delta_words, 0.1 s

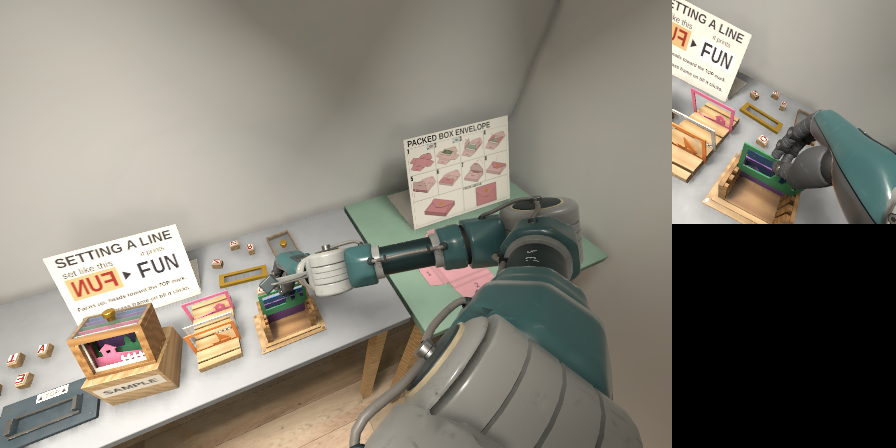R -123 607 384, -29 95 -6, -43 -8 90, 0, tips 15 41 125, 23 55 125, 6 53 126, -10 42 56, -22 42 51. Base. Camera 776, 0 72 70, 100 0 0

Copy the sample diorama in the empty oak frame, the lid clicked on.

R down 12t501510497i499497498m499494497r500500500l500500500 B500500500
